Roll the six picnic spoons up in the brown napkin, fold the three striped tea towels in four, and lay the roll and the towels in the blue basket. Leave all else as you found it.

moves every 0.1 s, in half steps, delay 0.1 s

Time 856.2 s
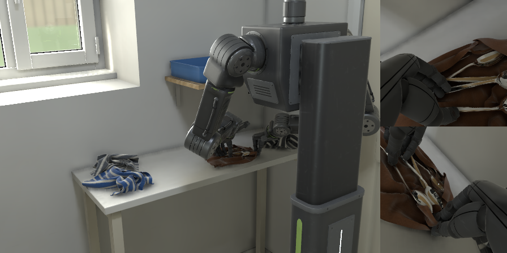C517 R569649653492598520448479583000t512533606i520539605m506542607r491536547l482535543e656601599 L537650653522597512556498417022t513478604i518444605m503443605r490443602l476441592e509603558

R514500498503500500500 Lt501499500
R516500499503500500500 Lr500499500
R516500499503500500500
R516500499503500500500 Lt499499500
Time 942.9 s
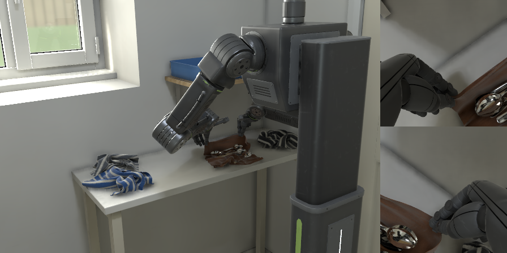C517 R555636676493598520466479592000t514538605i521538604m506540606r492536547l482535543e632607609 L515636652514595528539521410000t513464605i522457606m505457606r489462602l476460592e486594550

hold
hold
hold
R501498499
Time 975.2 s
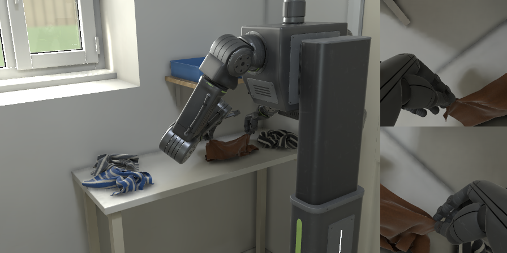C517 R563632664491598515451483585000t513539602i519547605m503546605r490542602l477543592e647604607 L520626638504597526546521414000t509459604i517461604m501459607r489461602l476460592e491599541

R493506510 L491512514
R491510514 L488516519497500497500
R490512515 L487518521
R490512515 L487518521496500498500
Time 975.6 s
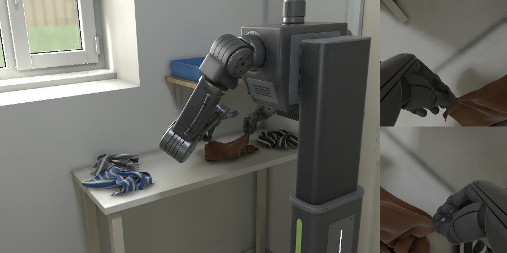C517 R562633666491598515451483585000t513539602i519547605m503546605r490542602l477543592e645604608 L519628641505597524546519413000t509459604i517461604m501459607r489461602l476460592e491599543

R490512515 L488516519
R491512514 L488516519
R491512514 L488518519499500499500
R491514514499500499500 L488520519497500497500
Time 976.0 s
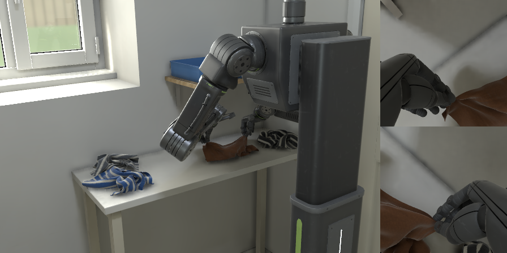C517 R560636669491598515451483585000t513539602i519547605m503546605r490542602l477543592e643604609 L516632645505597523546518413000t509459604i517461604m501459607r489461602l476460592e492599545

R493516513 L488520517
R493518513 L490522515499500499500
R491518511499500499500 L490522515499500499500
R491518511 L492524515497500500500
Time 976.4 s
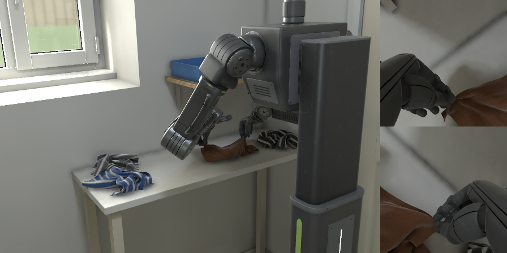C517 R558639672492599514451484585000t513539602i519547605m503546605r490542602l477543592e641604610 L514636648507598521546516413000t509459604i517461604m501459607r489461602l476460592e492599548

R493518513499500499500 L491524517497500500500e501494518
R494518511497500497500 L492524515497500500500
R494516511 L491520514499500499500
R496510507 L494514508
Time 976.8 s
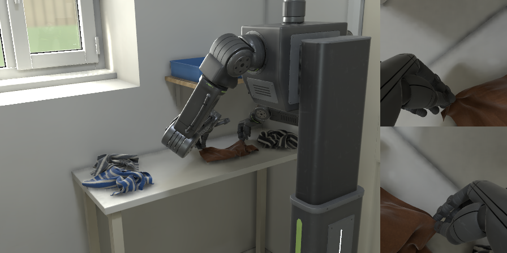C517 R557642674493599513450486586000t513539602i519547605m503546605r490542602l477543592e638605612 L513640651507598519546514412000t509459604i517461604m501459607r489461602l476460592e493598551

hold
hold
hold
R500504500499500501500 L499506501
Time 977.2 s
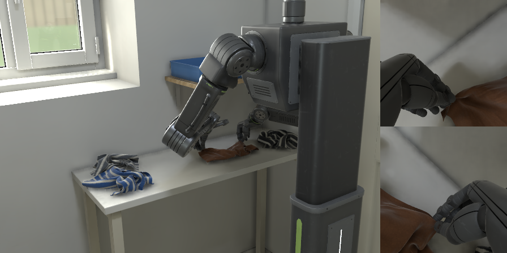C517 R556643675493599512450486586000t513539602i519547605m503546605r490542602l477543592e637605612 L512641652508598519546514412000t509459604i517461604m501459607r489461602l476460592e493598552

R499510501497500500500 L497514503499500499500
R497514503 L496520504
R497516503499500499500 L496520504497500500500
R497516503499500499500 L496522504497500500500
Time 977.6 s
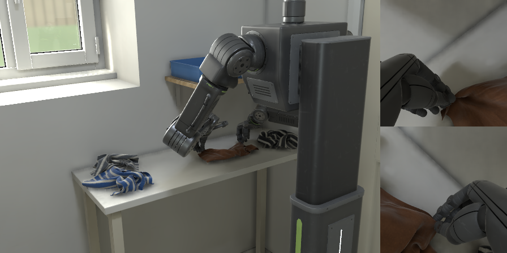C517 R556645675494599511450487586000t513539602i519547605m503546605r490542602l477543592e636605613 L512644653508598519546513412000t509459604i517461604m501459607r489461602l476460592e493598552

R497516503497500500500 L496520504
R497514503497500500500 L497520506499500499500
R497514503497500500500 L496518504499500499500
R499510501499500499500 L497512503
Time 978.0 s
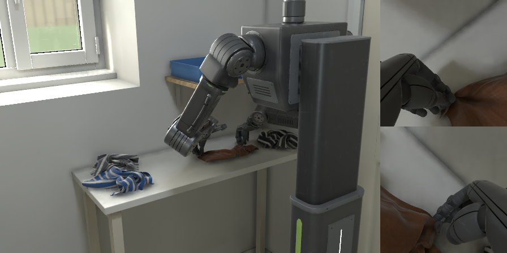C517 R555648676494599510450489586000t513539602i519547605m503546605r490542602l477543592e635605613 L511648654509598517546511412000t509459604i517461604m501459607r489461602l476460592e495598553

hold
hold
hold
hold
L500500500m503509495
